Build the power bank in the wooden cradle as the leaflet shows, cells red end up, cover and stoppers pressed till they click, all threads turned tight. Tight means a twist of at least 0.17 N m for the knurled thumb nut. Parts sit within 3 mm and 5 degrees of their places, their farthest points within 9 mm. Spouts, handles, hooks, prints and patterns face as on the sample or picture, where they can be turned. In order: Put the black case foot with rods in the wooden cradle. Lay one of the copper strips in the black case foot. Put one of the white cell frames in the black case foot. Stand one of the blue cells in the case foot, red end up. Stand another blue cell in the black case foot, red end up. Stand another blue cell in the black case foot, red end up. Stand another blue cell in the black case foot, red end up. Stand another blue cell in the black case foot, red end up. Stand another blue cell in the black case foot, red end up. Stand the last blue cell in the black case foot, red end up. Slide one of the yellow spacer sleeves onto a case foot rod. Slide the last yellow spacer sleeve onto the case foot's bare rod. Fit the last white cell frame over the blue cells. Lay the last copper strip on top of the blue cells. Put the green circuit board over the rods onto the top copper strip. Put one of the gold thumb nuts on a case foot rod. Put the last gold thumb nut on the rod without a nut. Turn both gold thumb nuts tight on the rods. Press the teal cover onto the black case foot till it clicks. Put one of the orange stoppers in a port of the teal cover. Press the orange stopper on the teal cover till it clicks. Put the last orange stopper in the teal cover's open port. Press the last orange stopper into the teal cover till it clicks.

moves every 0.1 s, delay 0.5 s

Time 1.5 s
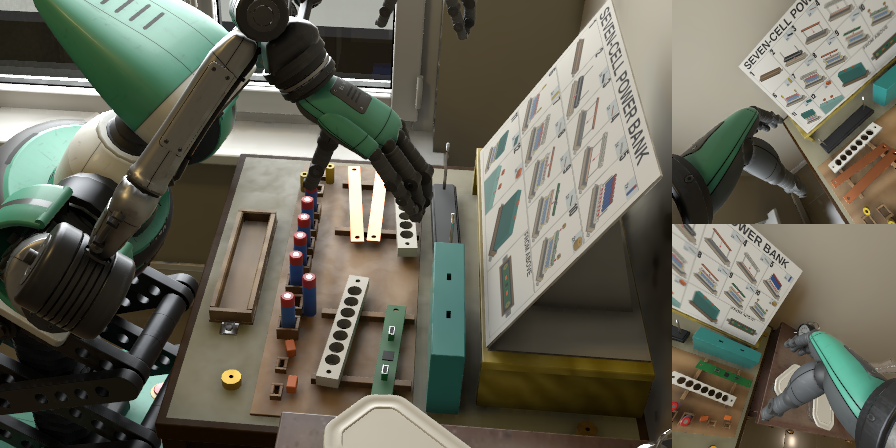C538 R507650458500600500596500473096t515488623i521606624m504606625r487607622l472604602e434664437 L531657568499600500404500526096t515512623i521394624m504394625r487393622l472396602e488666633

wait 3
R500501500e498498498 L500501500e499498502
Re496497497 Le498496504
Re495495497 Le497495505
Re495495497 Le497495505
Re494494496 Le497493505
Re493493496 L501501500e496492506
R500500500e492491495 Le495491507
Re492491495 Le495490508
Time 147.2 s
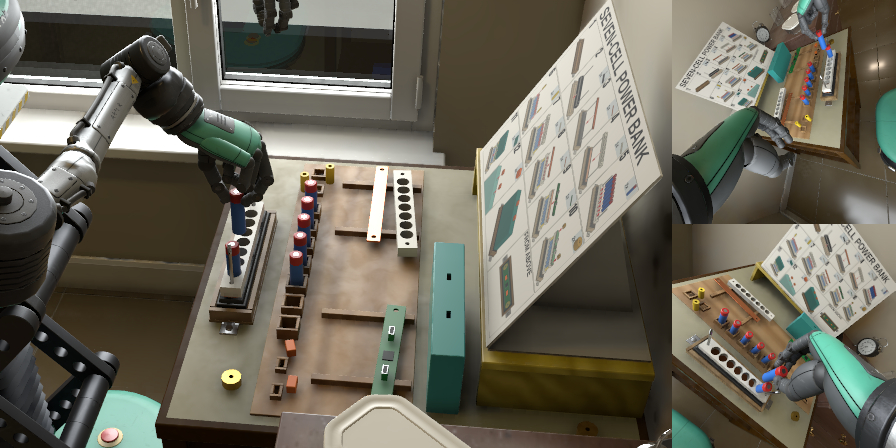C538 R467688505500600499600501509010t515534624i524558625m506559625r490542556l478542552e425636420 L474673601499600500447500585013t515467624i524439626m506439625r490459566l478461559e386645643

hold
hold
R500500500
R500501500501500499500
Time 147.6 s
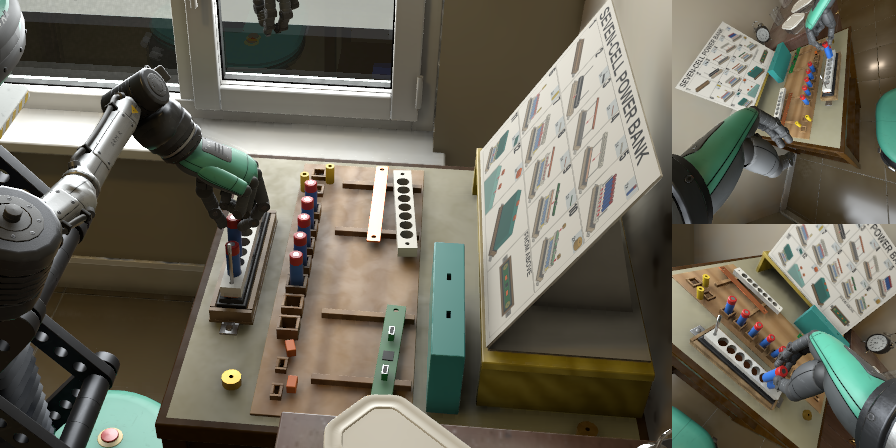C538 R466698506499600499600501509010t515534624i524558625m506559625r490543556l478542551e423641421 L474673600499600500447500585013t515467624i524439626m506439625r490459566l478461559e386645643

R500503500
R500503499
R500503499
R500504500t502512496i498493497
R500506500
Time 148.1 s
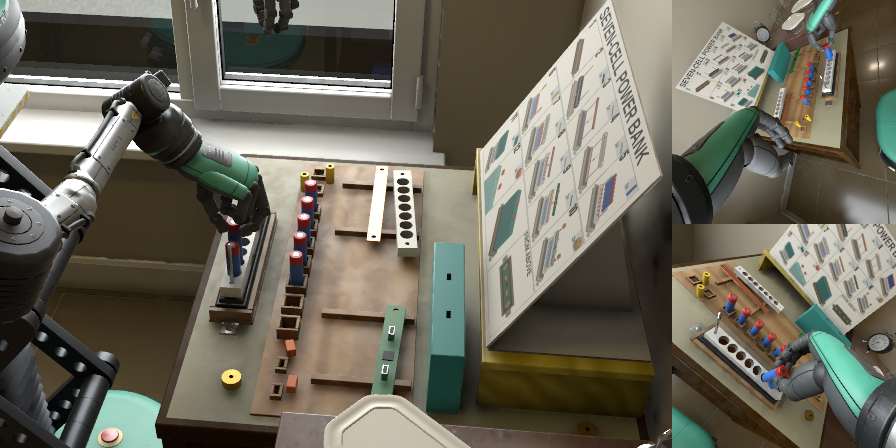C538 R466699506499600499600501509010t515534624i524558625m506559625r490543556l478542551e423642421 L474673600499600500447500585013t515467624i524439626m506439625r490459566l478461559e386645643

R500506500e501499501
R500505500
R500505500
R500504500t501508498i499495499m499495498
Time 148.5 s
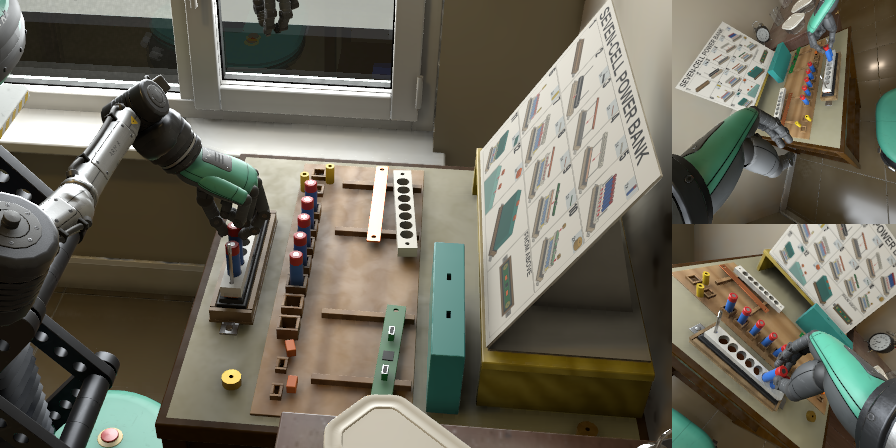C538 R466701506500600499600500509010t515534624i524558625m506559625r490543556l478542551e422642420 L474673600499600500447500585013t515467624i524439626m506439625r490459566l478461559e386645643

R500502500
hold
hold
hold
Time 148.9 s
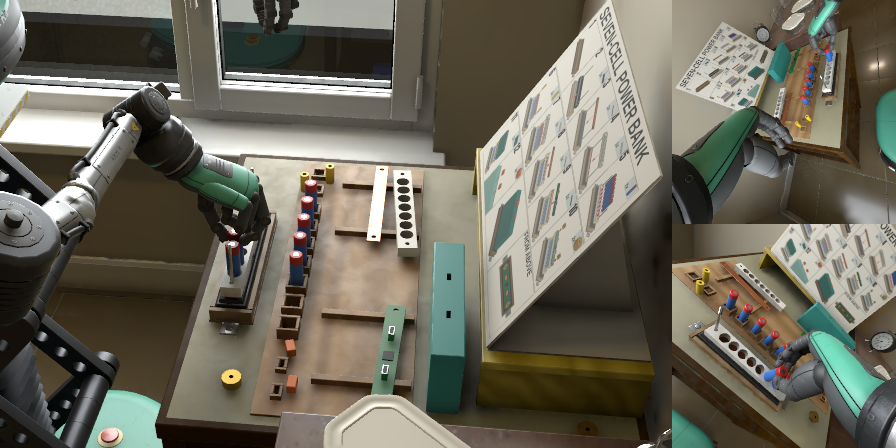C538 R466703506500600499600500509011t516533624i524558625m506559625r490543556l478542551e423643421 L474673600499600500447500585013t515467624i524439626m506439625r490459566l478461559e386645643

R500499500t500505499i500497499m500498499
R500498500t500501500i500501500m500501500
Rt500499500
R500496500t500498500i500502500m500502500
R500488500t500498500i500502500m500502500
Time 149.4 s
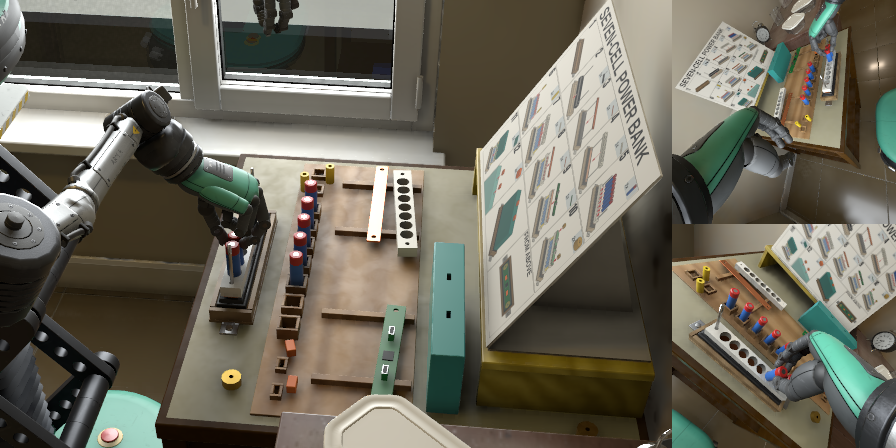C538 R466704506500600499600500509011t516533624i524558626m506559625r490543556l478542551e422643421 L474673600499600500447500585013t515467624i524439626m506439625r490459566l478461559e386645643

R503480499t500497500i500503500m500503500
R517483498t500492500i500510500m500509500r500498504l500499503
R533493497t500493500m500509500
R542505497r500498507l501498506e510495509
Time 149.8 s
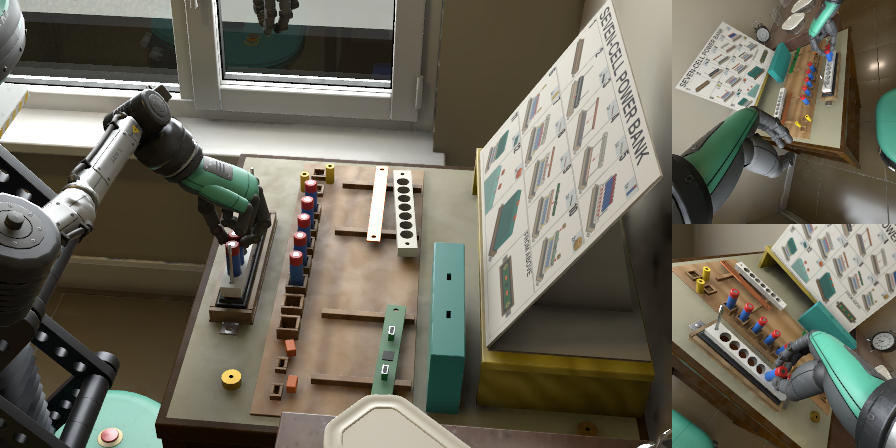C538 R466704506500600499600500509014t516531624i524560626m506560625r490543556l478542551e422643421 L474673600499600500447500585013t515467624i524439626m506439625r490459566l478461559e386645643

R541513497499500501500t499498500m501503500r500500504l501499504
R529516498r500500503l500500503
R516514499r500500502l500500502
R505509499r500500502
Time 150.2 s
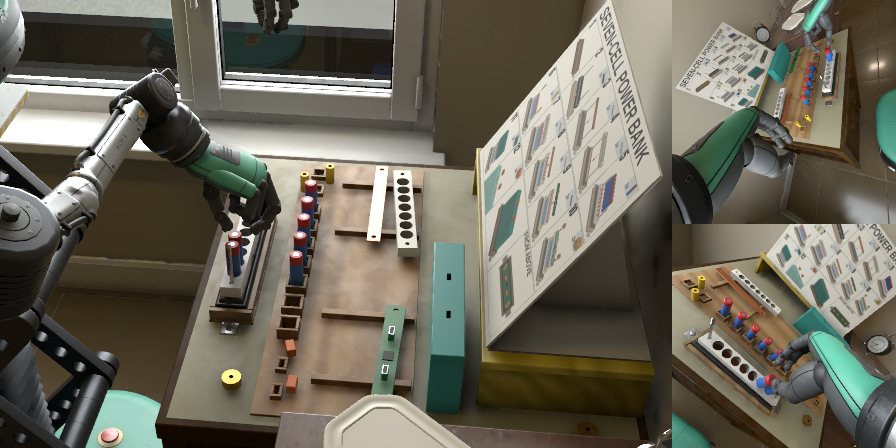C538 R471698505500600499600500509025t516526624i524566626m506566625r490542557l478541552e423641421 L474673600499600500447500585013t515467624i524439626m506439625r490459566l478461559e386645643

Rr500500502
Rr500500502l501500501
hold
R500501500t500503500i500496500m500498500r500499501l501499501
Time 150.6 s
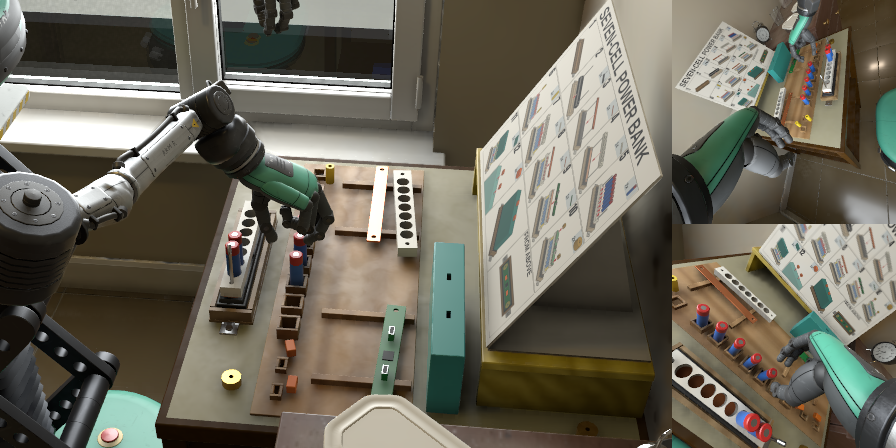C538 R486704504499600498600502509033t515523624i524570626m506571625r490541563l478540557e427641426 L474673601499600500447500585013t515467624i524439626m506439625r490459566l478461559e386645643

R500506500t500505500i500494500m500495500r500499501
R500512500t500505500i500494500
R500514500t500504500i500494500m500495500
R500513500t500504500i500494500m500495500
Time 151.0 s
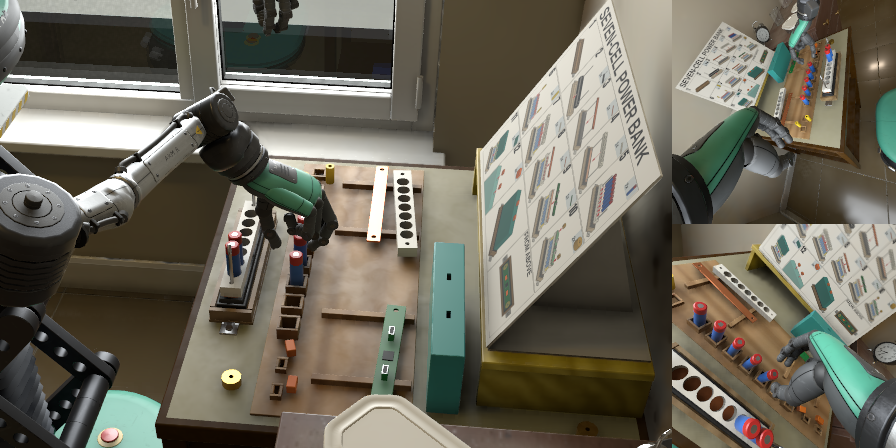C538 R486705504499600498600501509033t515523624i524570626m507571625r490541565l478540558e427641426 L474673600499600500447500585013t515467624i524439626m506439625r490459566l478461559e386645643

R500509500t500504500i500494500m500495500
R500506500500500499500t500504500i500494500m500495500
Rt500504500i500494500m500495500
R499502500t500504500i499493499m500495500
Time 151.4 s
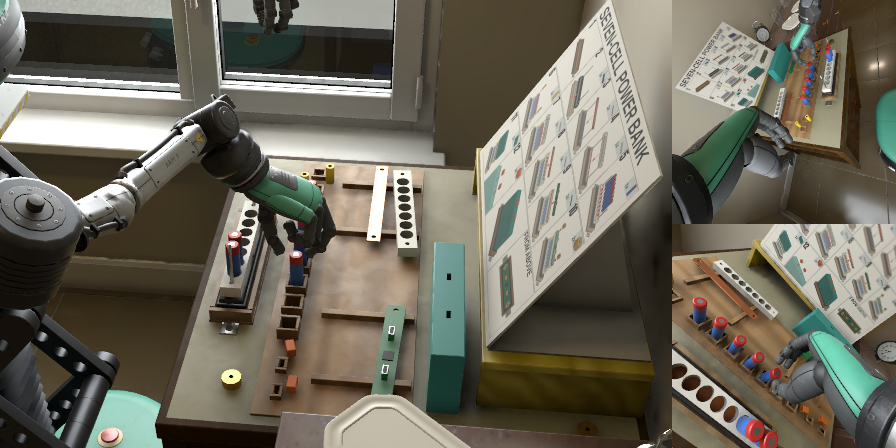C538 R486708504499600498600501509024t515527624i524565626m507566625r490540566l479539559e427642426 L474673600499600500447500585013t515467624i524439626m506439625r490459566l478461559e386645643

Rt500503499i499497499m500499499
Rt501509497i499496498m500498498r500500498l500501499
Rt502515495i498495497m499496497r500500497l500500497
R500500500i498493497m499494497l501500497
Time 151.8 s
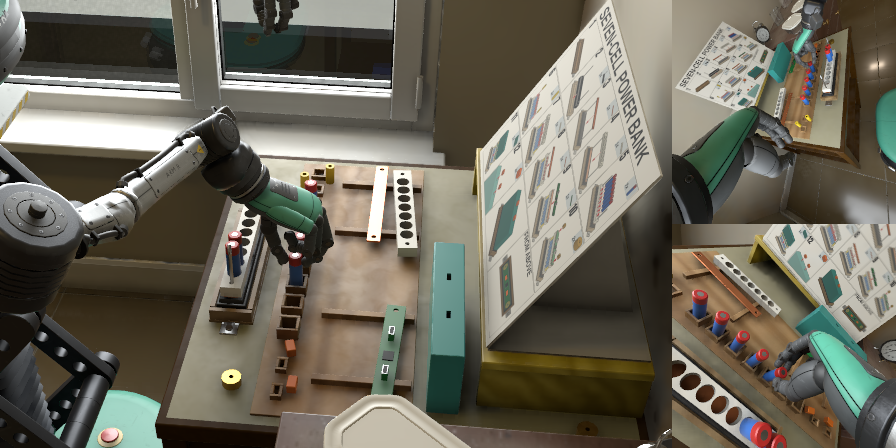C538 R486712504500600498600500509014t515531624i524558626m507561625r490540566l479539559e426644427 L474673601499600500447500585013t515467624i524439626m506439625r490459566l478461559e386645643

R500498500t501514496m499493498r500500497l501500497
R499488500t501513496i498492497r500500497l501501497
R497475501e503488495
R488464505r500500497l500500498e503484494
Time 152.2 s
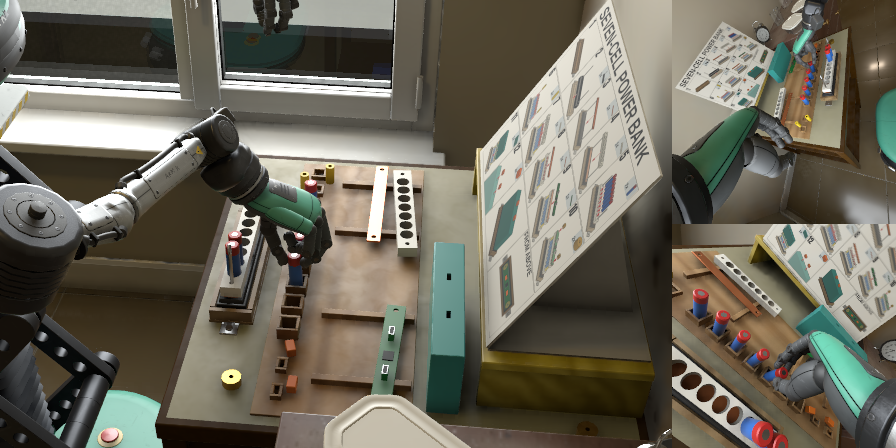C538 R486712504500600498600500509011t515532624i524556626m507560625r490540565l479539559e426645427 L474673601499600500447500585013t515467624i524439626m506439625r490459566l478461559e386645643

R477458509l500500498e502485494
R470455511r500501497l500500498e503486496
R467459512e504488498
R468474511e503494500
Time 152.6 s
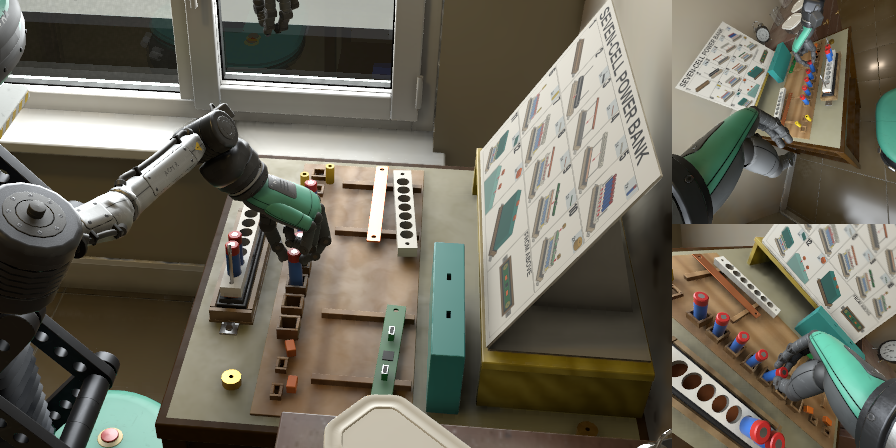C538 R486709504500600498600500509010t515533624i523557625m506559625r490540561l479540555e426644426 L474673600499600500447500585013t515467624i524439626m506439625r490459566l478461559e386645643

R472492510m500494497r500501498l500501499e502500504 L500499500
R483513507
R494527503
R499530500500500501500t500513496r499501499l500501499
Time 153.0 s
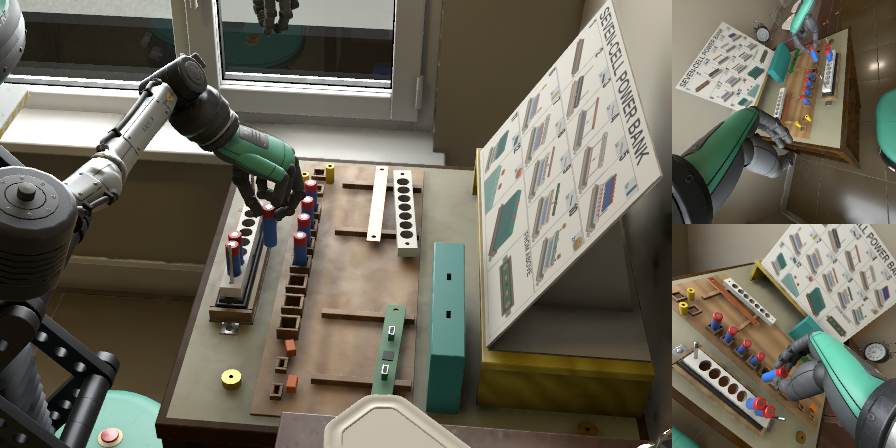C538 R476692508500600499600500509010t515533624i523557625m506559625r490540558l479540552e427638424 L474673600499600500447500585013t515467624i524439626m506439625r490459566l478461559e386645643

R500523499
R500512499
R500504500
R500500500
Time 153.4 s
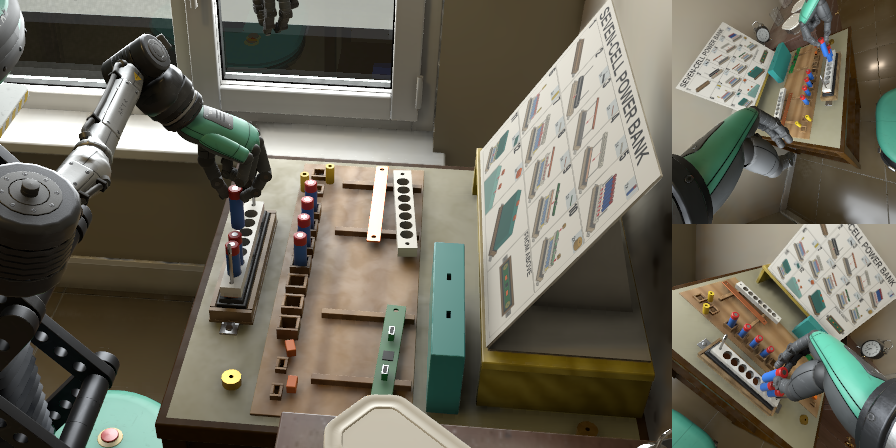C538 R467691511500600498600500509010t515533624i523557625m506559625r490541556l479541551e428638425 L474673601499600500447500585013t515467624i524439626m506439625r490459566l478461559e386645643

hold
R500500500
R501501501498500499500
R501502503497500499500
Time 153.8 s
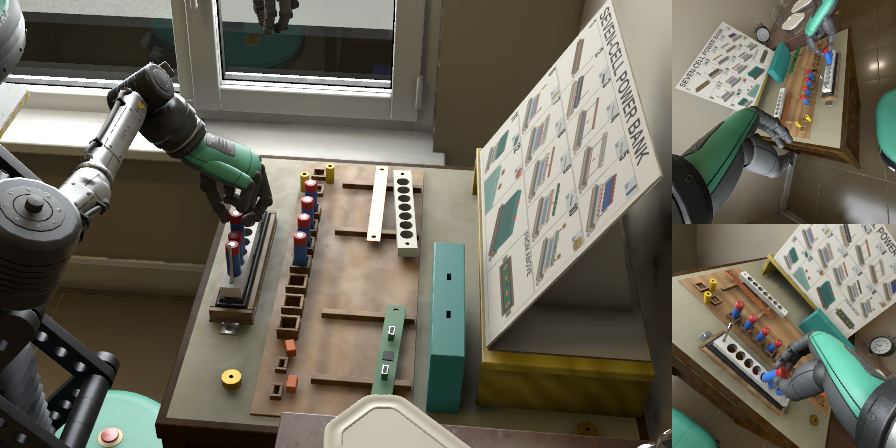C538 R466699511499600498600501509010t515533624i523557625m506559625r490542556l478541551e427642426 L474673600499600500447500585013t515467624i524439626m506439625r490459566l478461559e386645643

R500502502
R500503501499500500500
R500504500
R500505500
R500505500
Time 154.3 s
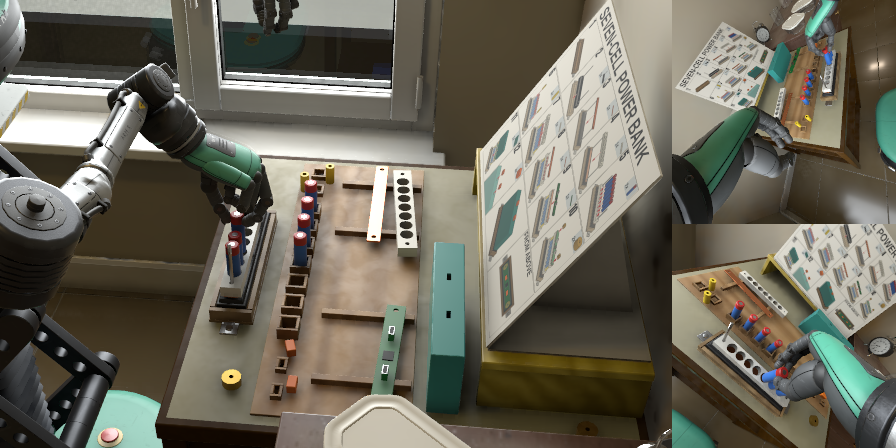C538 R467700512500600496600500509010t515533624i523557625m506559625r490542556l478541551e427643427 L474673600499600500447500585013t515467624i524439626m506439625r490459566l478461559e386645643

R500505500
R500506500
R500505500e501499500
R500503500
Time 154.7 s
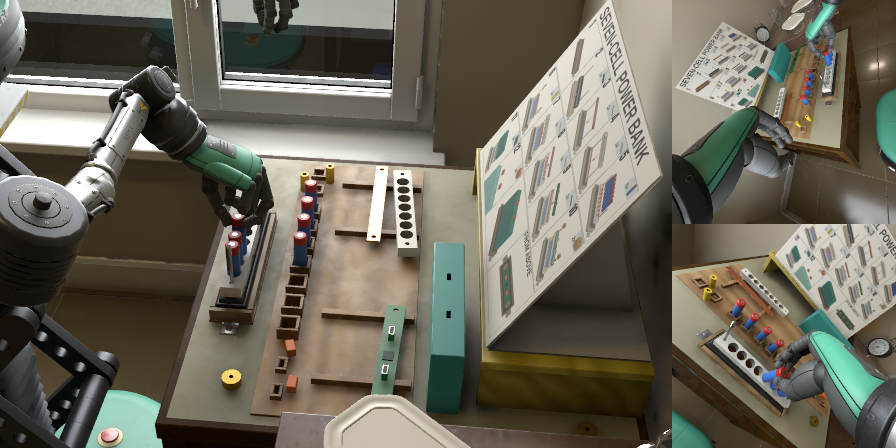C538 R467701512500600495600500509010t515533624i523557625m506559625r490542556l478541551e428643428 L474673601499600500447500585013t515467624i524439626m506439625r490459566l478461559e386645643

hold
R499500500
hold
hold
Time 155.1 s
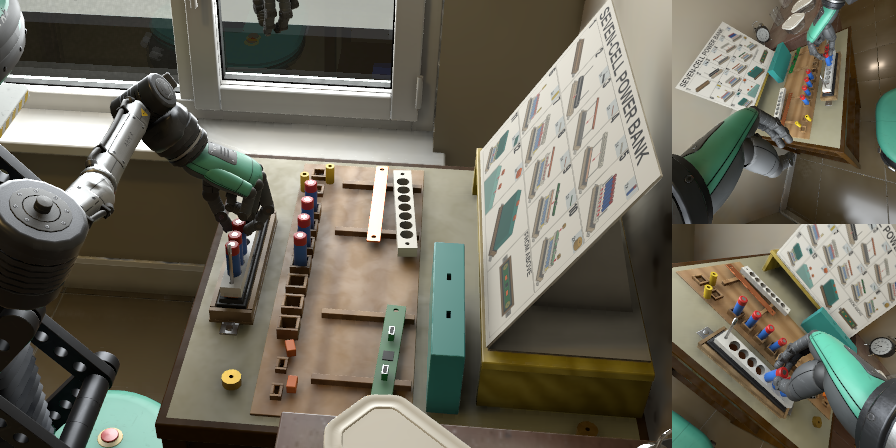C538 R467704512500600495600500509010t515533624i523557625m506559625r490542556l478541551e427644428 L474673601499600500447500585013t515467624i524439626m506439625r490459566l478461559e386645643

hold
R500499500t500507498i500496499m500497498
Rt499500500i500499500m500499500
R500498500t500499500i500501500m500501500
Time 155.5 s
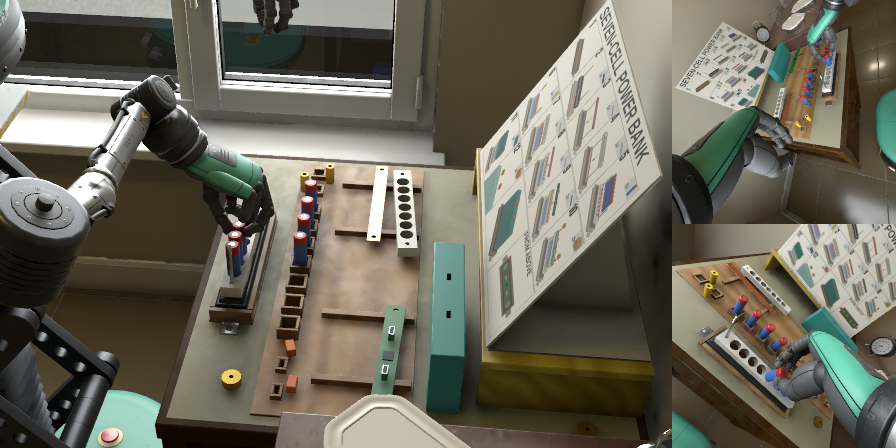C538 R467704512500600495600500509010t515533624i523557625m506559625r490542556l478541551e428644428 L474673601499600500447500585013t515467624i524439626m506439625r490459566l478461559e386645643

R500496500t500498500i499502500m500502500
R502488500t500498500i499503500m500502500
R506481500t500498500i500503500m500503500
R521485502501500500500t500492500i500511500m500508500r500500503l500499503
R537494505t501493500i501511500m500508500r500499503
R544504506502500501500r500498507l501498506e510496513
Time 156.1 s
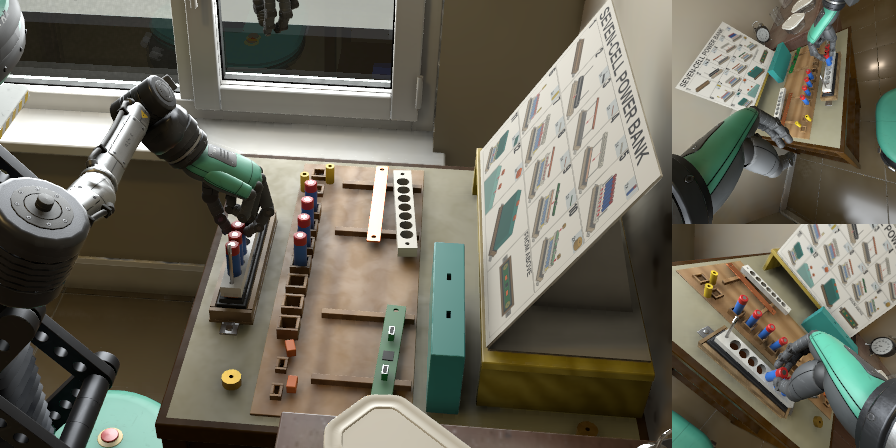C538 R467704512500600495600500509013t514531624i524557626m506560625r490542556l478541551e428644428 L474673601499600500447500585013t515467624i524439626m506439625r490459566l478461559e386645643

R542509505l501499503
R527513503
R511515501m501501500r500500502l500500502
R502511500501500499500r500500502
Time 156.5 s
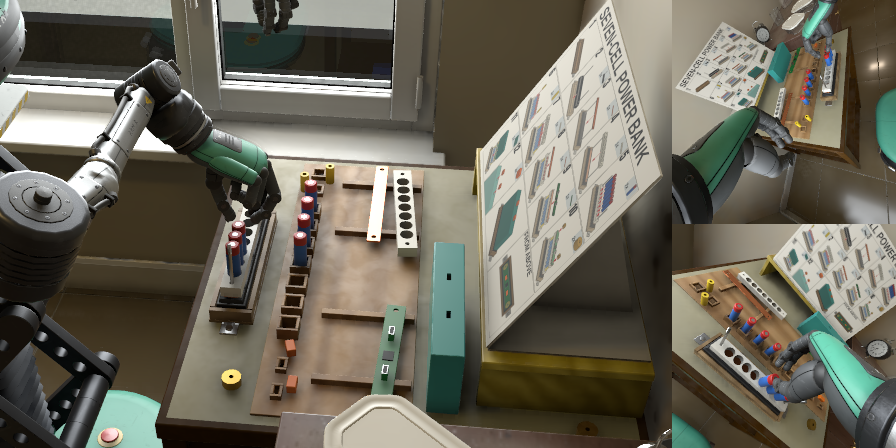C538 R471698512500600496600500509020t514528624i523562626m506564625r490542556l478541551e429642428 L474673600499600500447500585013t515467624i524439626m506439625r490459566l478461559e386645643

Rr500500502
Rr500500502l500500502
hold
R500501500t500502500i500496500m500497500l501500502
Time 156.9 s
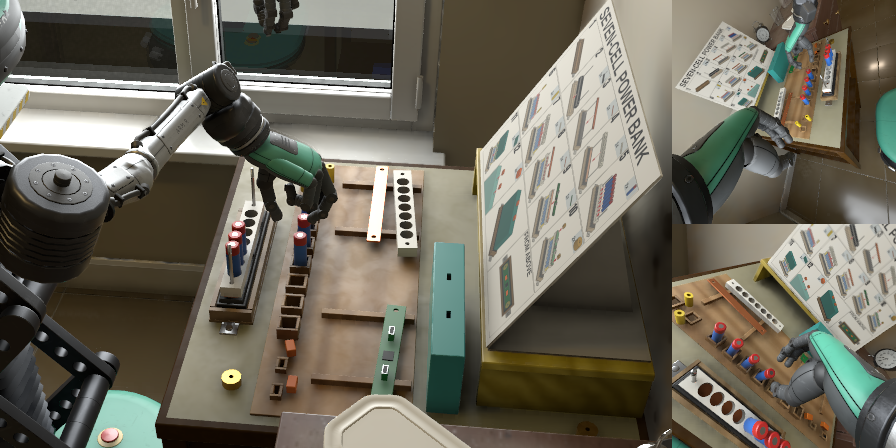C538 R487702515499600497600501509033t515523624i524571626m506570625r490540563l479540556e432641434 L474673601499600500447500585013t515467624i524439626m506439625r490459566l478461559e386645643

R500506500t500505500i500494500m500495500
R499512500i500494500m500495500
R499514500t500504500i500494500m500495500
R500513500t500504500i500494500m500495500
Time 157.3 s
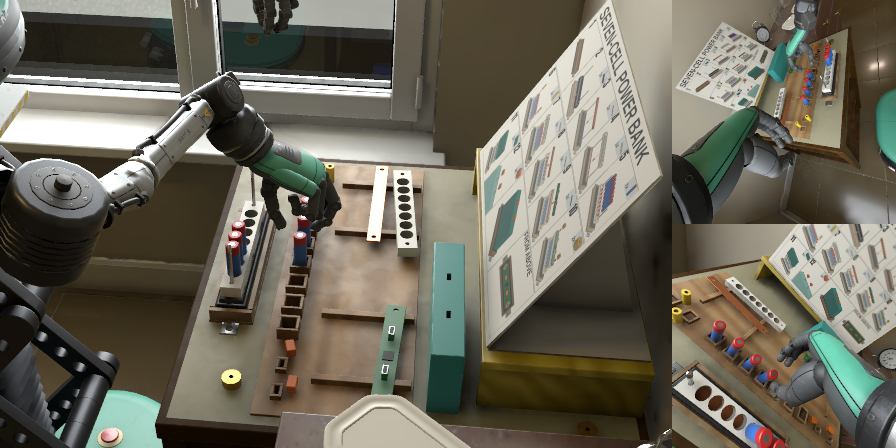C538 R487705515500600498600500509033t515523624i524571626m507571625r490540565l478539558e432643434 L474673600499600500447500585013t515467624i524439626m506439625r490459566l478461559e386645643

R500509500500499500500i500494500m500495500
R500506500t500504500i500494500m500495500
R500503499t500504500i500493500m500495500
R500502500t500504500i500493500m500495500
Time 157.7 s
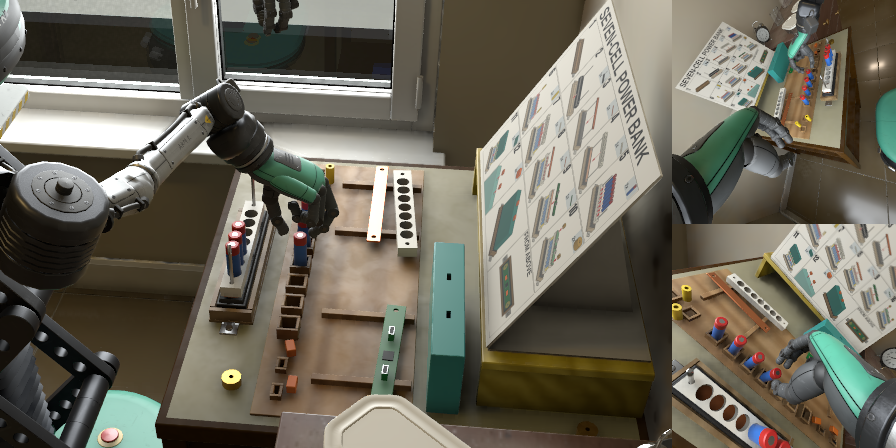C538 R487708515500600498600501509024t515527624i524565626m507566625r490540566l479539560e431644435 L474673601499600500447500585013t515467624i524439626m506439625r490459566l478461559e386645643

Rt500502499i499497499m500498499
Rt500508498i498496498m499497498r500500498l500500498
Rt501514496i498495497m499495497r500500497
Rt502515495i498494497m499494497l501500497
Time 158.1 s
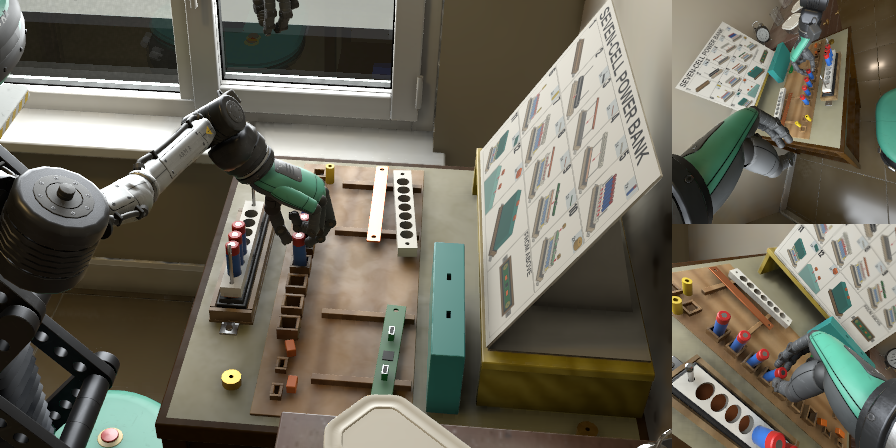C538 R487712515499600498600501510014t515531624i524558626m507561626r490540566l479539560e431646435 L474673601499600500447500585013t515467624i524439626m506439625r490459566l478461559e386645643

R500498499t501509497i499496498m500496498r500500497l501500497
R499488499i499495498r500500497e503492498
R497477500l500500498
R485471502500501500500r500500497l500500498
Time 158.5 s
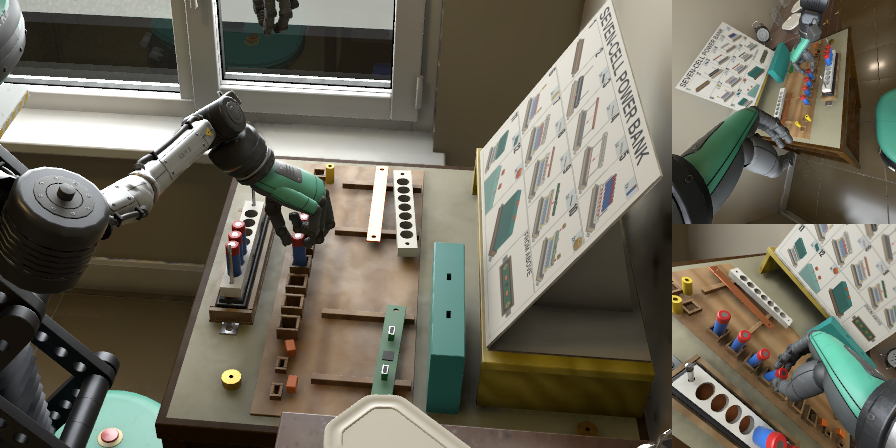C538 R487712515500600498600501510011t515531624i524556626m506559625r490540565l479539559e431646435 L474673601499600500447500585013t515467624i524439626m506439625r490459566l478461559e386645643

R472471503
R461477504t501511497i499494498m500495498r500501497l500501498
R458486505t501512497i499493498m500494498l500501498e497498494
R467497504t501513496r500501498l500501498e498500497
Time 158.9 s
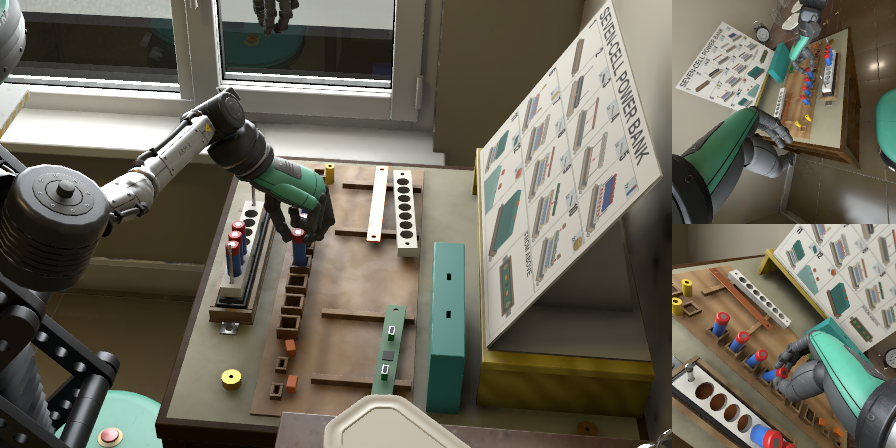C538 R487709514500600498600500510011t515532624i524556625m506559625r490540561l479539556e431645435 L474673601499600500447500585013t515467624i524439626m506439625r490459566l478461559e386645643

R480504502r500501498l500501498
R491505501i498493497
R497502500500500501500m499493497r500501499l500501499
R500500500
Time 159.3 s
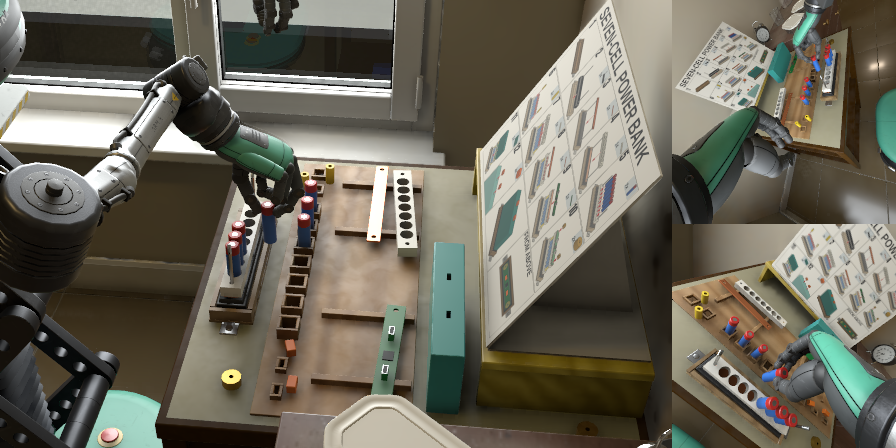C538 R475698516500600499600500509011t515532624i524556625m506559625r490540559l479540553e430642431 L474673601499600500447500585013t515467624i524439626m506439625r490459566l478461559e386645643

Rt501510497i498495498m500494497r499502499
Rt501508498i499496499m500496498
R501501502497500499500
R501502503495500499500
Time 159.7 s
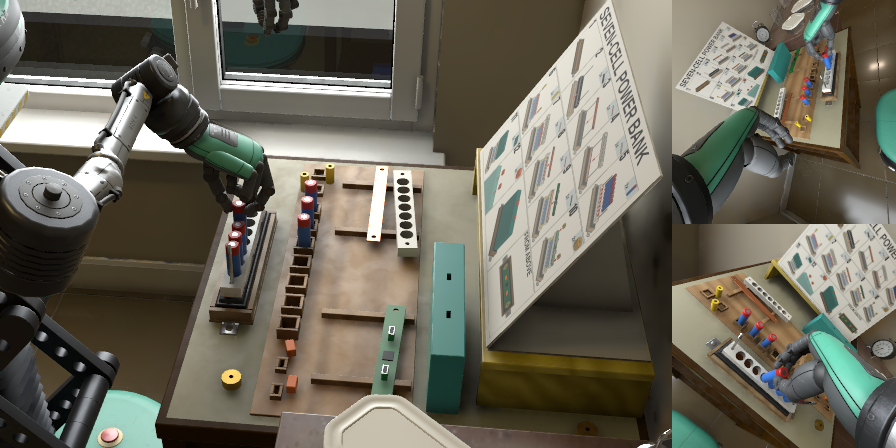C538 R467699517500600498600500509010t515533624i524556625m506559625r490541556l478541551e430643431 L474673601499600500447500585013t515467624i524439626m506439625r490459566l478461559e386645643

R501502502496500499500m500495498
R501503501
R500504500
R499505500
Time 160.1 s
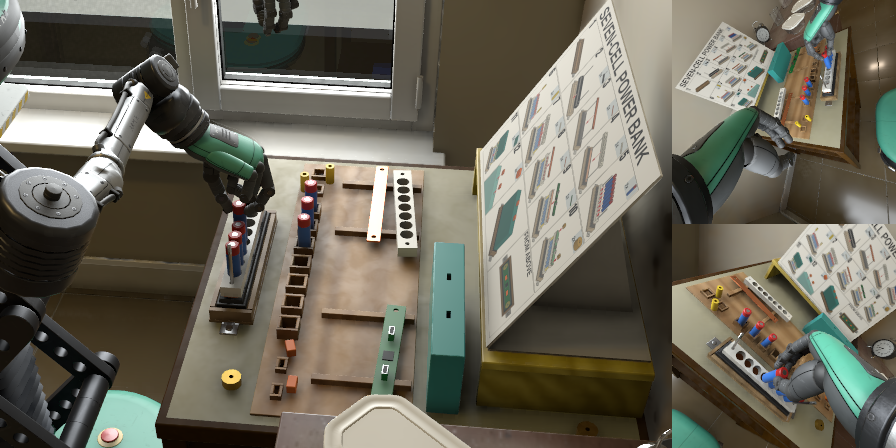C538 R467699516499600498600501509010t515533624i524556626m506559625r490543556l478542551e430643431 L474673601499600500447500585013t515467624i524439626m506439625r490459566l478461559e386645643

R500506500
R500506500
R500506500
R500505499
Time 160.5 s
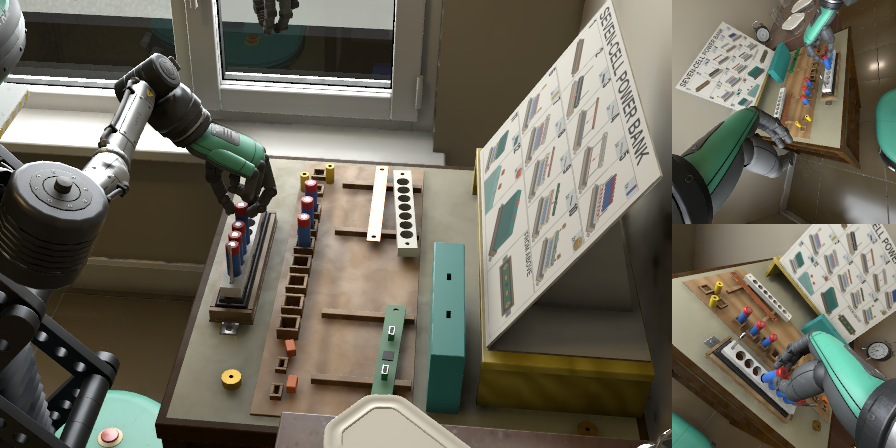C538 R468701517501600493600500509010t515532624i524556626m506559625r490543556l478542551e431643434 L474673601499600500447500585013t515467624i524439626m506439625r490459566l478461559e386645643

hold
hold
R500500500
hold
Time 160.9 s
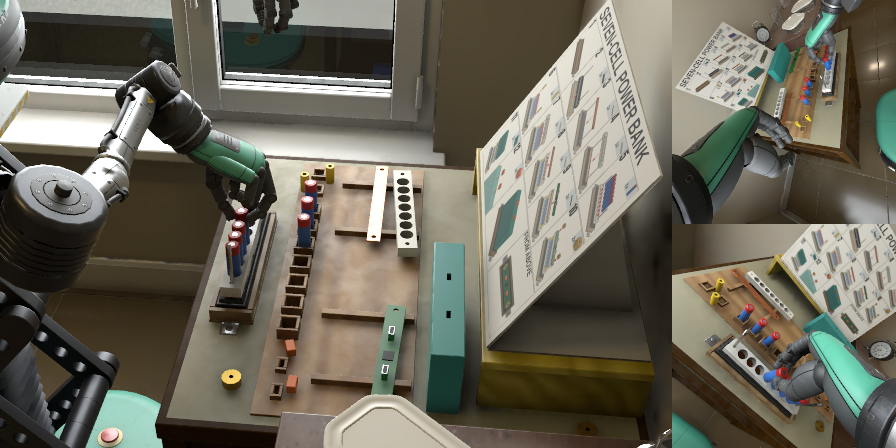C538 R468704517501600493600500509010t515532624i524556626m506559625r490543556l478542551e431644434 L474673601499600500447500585013t515467624i524439626m506439625r490459566l478461559e386645643

Rt500506498i499496498m500496498
R499499500t500502500i500499500m500499500
Rt500499500i500501500m500501500
R500498500t500499500i500502500m500502500
R501496500t500498500i500502500m500502500
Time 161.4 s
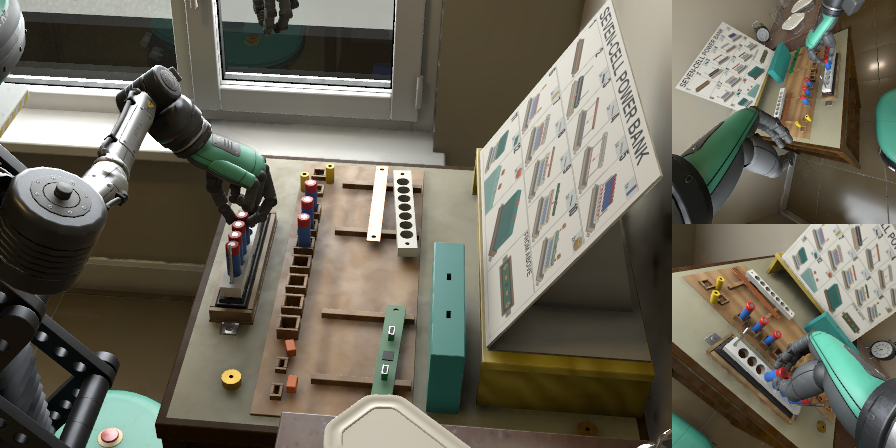C538 R468704517501600493600500509010t515532624i524556626m506559625r490543556l478542551e430645434 L474673601499600500447500585013t515467624i524439626m506439625r490459566l478461559e386645643

R502488501t500498500i500503500m500502500
R506481502t500495500i500507500m500505500r500499501l500499501
R522485508501500500500t500491500i500513500m500509500r500499502e508491507
R538494514503500501500t500494500r500498506l501498505e511493515
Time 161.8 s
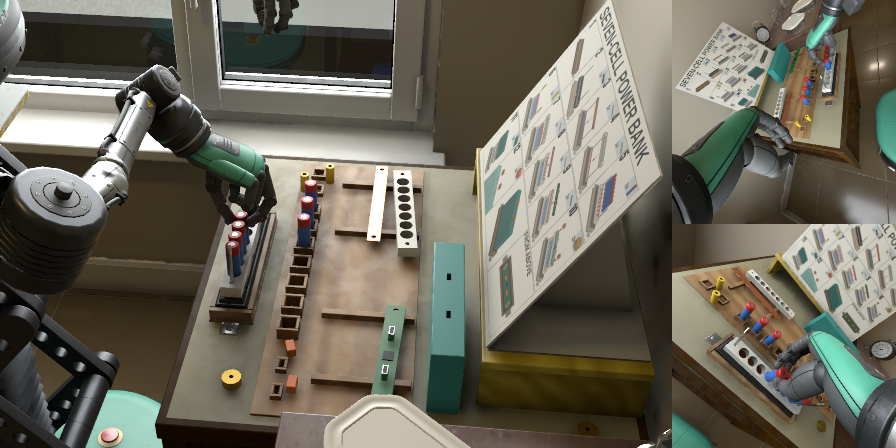C538 R467704517501600493600500509013t515531624i524557626m506560626r490543556l478542551e430645434 L474673601499600500447500585013t515467624i524439626m506439625r490459566l478461559e386645643

R544503517504500501500i499507500r500499504l501499503
R542508515503499501500r501497505l501499506
R527514509502499500500r501498504
R512516504l501499504
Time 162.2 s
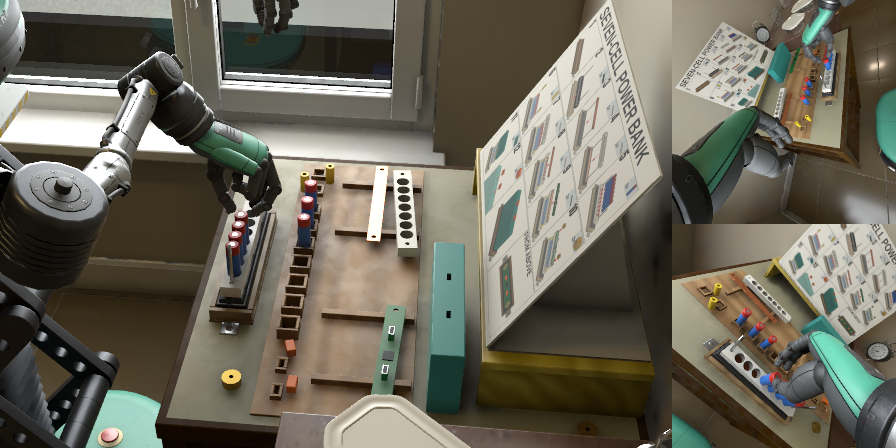C538 R470699518501600494600500509021t515527624i524562626m506564625r490542556l478541551e431643434 L474673600499600500447500585013t515467624i524439626m506439625r490459566l478461559e386645643

R502511501r500500502l500500502
Rl500500501
R500501500r499501501
hold
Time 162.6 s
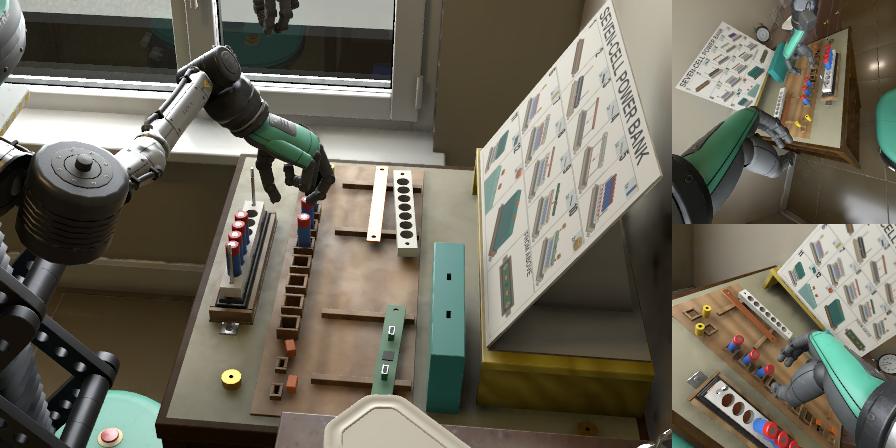C538 R488702525499600498600502509033t515523624i523571626m506571626r490539563l479540557e435643443 L474673601499600500447500585013t515467624i524439626m506439625r490459566l478461559e386645643

R500501500t500502500i500496500m500497500r500501501
R500506500t500505500i500494500m500494500
R500512500500501500500
R500514500t500504500i500494500m500494500
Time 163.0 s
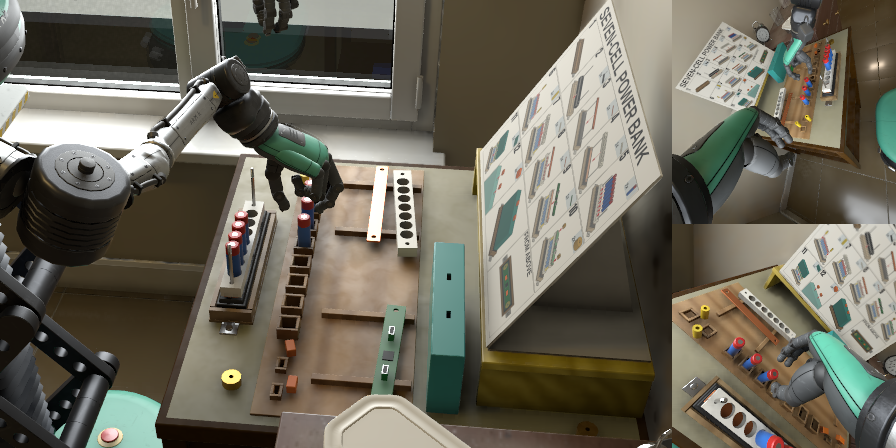C538 R488705525499600498600501509033t515523624i523571626m506571626r491539565l479539559e435644444 L474673600499600500447500585013t515467624i524439626m506439625r490459566l478461559e386645643

R499513500t500504500i500494500m500494500
R499510500i500494500m500494500e500501501
R500506500t500504500i500494499m500494499
Rt500504500i500494499m500494499
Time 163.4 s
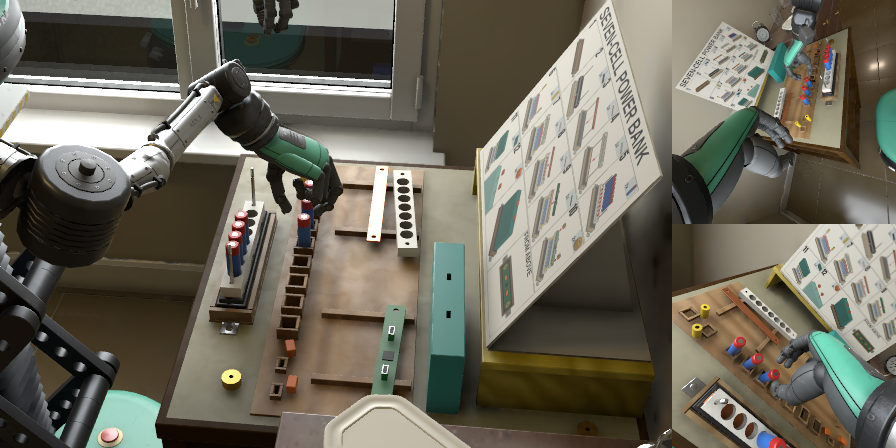C538 R488707525499600498600501509027t515525624i523567626m506567626r490540566l479539559e435645444 L474673601499600500447500585013t515467624i524439626m506439625r490459566l478461559e386645643

R500501500t500499500i500494500m500497500
R499501500t500504499i500499500m500499500
Rt501510497i499498498m500497498r500500498l500500498
Rt502516495i499496497m500495497r500500497
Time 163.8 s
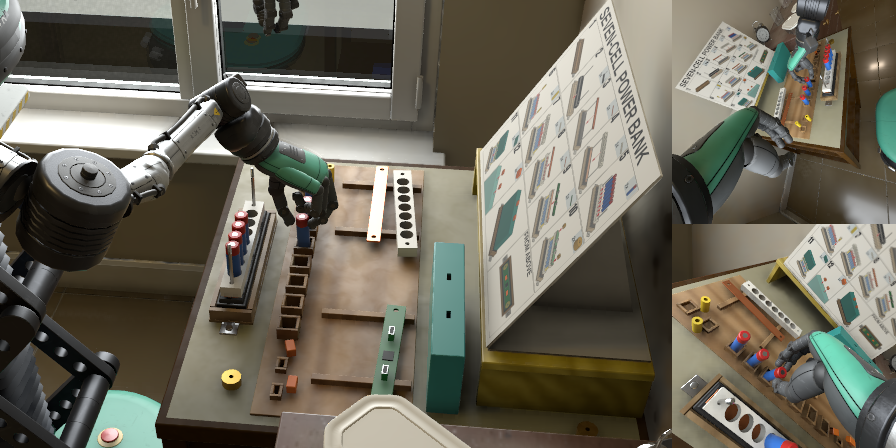C538 R488712525499600498600501508016t515530624i523560626m506560626r490540566l479539559e434647445 L474673601499600500447500585013t515467624i524439626m506439625r490459566l478461559e386645643

Rm500494497l501500497
R500498500t501513496i499493498m500493497r500500497
R500488500r500500497l501501498
R497477499l501501498
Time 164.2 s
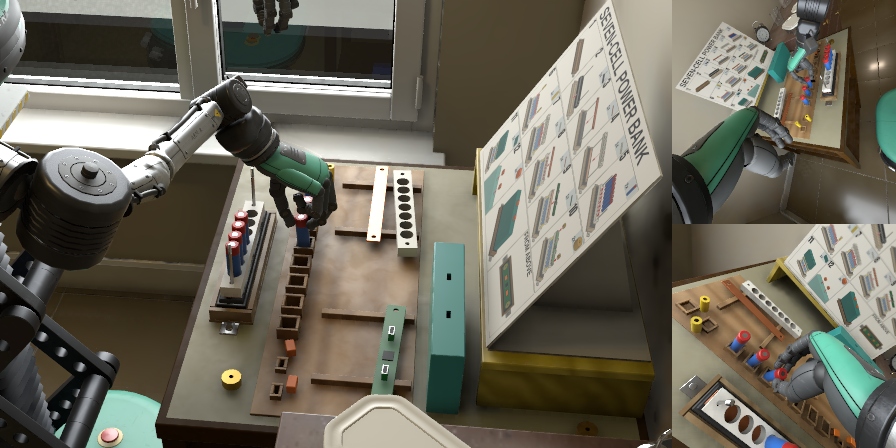C538 R488712525499600498600501509013t515530624i524557626m506558626r490540566l479539559e434647445 L474673601499600500447500585013t515467624i524439626m506439625r490459566l478461559e386645643

R485471497r500500497l500500498
R471471496l500500498
R460477495r500501497l500500498e496493483
R457486494e495496485
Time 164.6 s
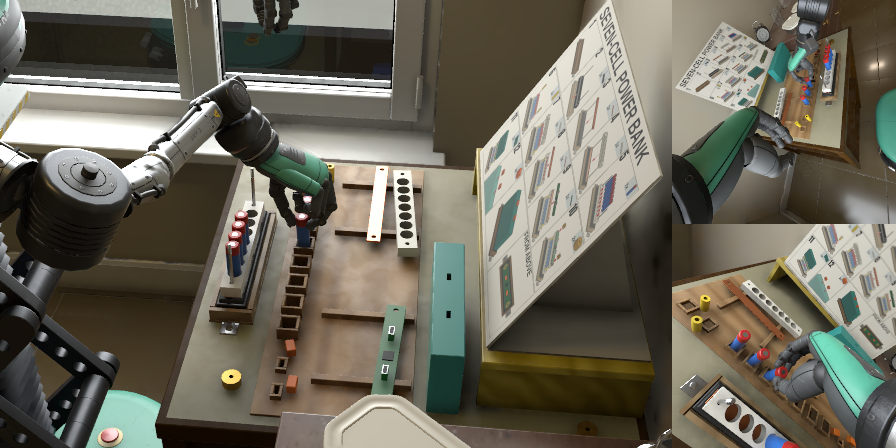C538 R488710525499600498600501509011t515532624i524557625m507558625r491540562l479540556e435646445 L474673601499600500447500585013t515467624i524439626m506439625r490459566l478461559e386645643

R466496495m499492497l500501498
R480504497r499501499
R491505499
hold
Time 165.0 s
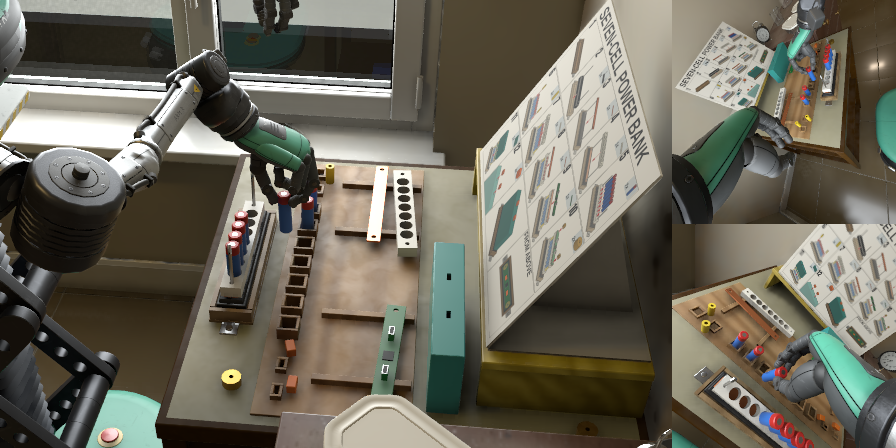C538 R480700524500600499600500509011t515532624i524557625m507558625r491540559l479540554e434644441 L474673601499600500447500585013t515467624i524439626m506439625r490459566l478461559e386645643

Rr500501499l500501499
hold
hold
R502501500499500501500
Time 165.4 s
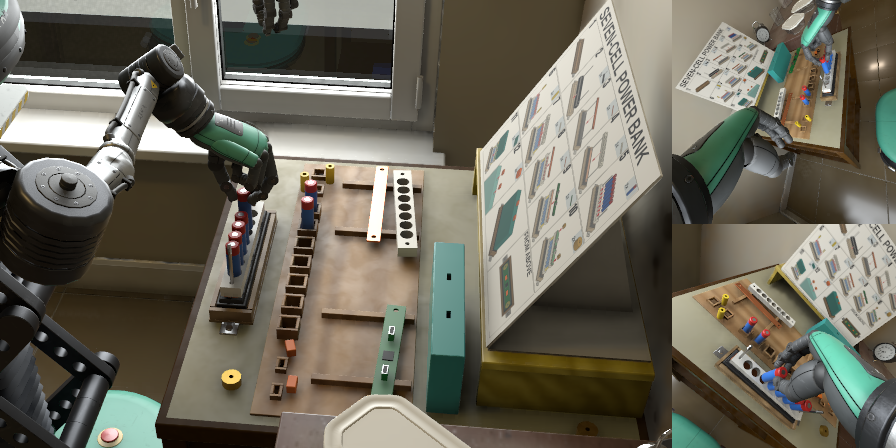C538 R468699522500600498600501508010t515532624i524557625m506558625r490541557l479541552e432644436 L474673601499600500447500585013t515467624i524439626m506439625r490459566l478461559e386645643

R503503501498500502500
R502503501
R500503500
R500504499
R500505500
R500506500
